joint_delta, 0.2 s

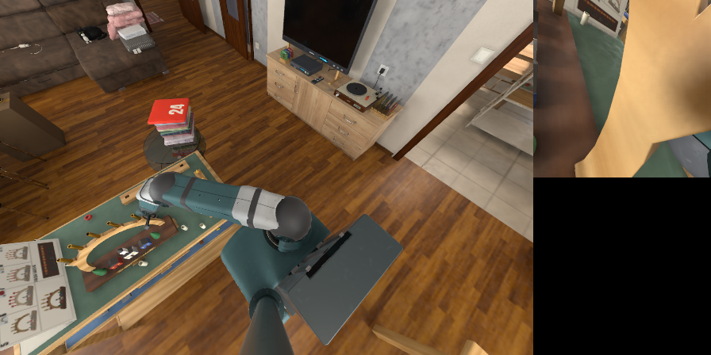R joints -37 84 62 -1 0, 601 420 781, -1 -1 -100, 80 60 -1, 27, tips 15 25 124, 24 68 126, 7 66 126. Torso joints 777. Base. Camera -9 131 1711, 38 -31 -87, -63 -77 0

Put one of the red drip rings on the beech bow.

R499502498502500485t500502499i500498499m500499499 B500500500
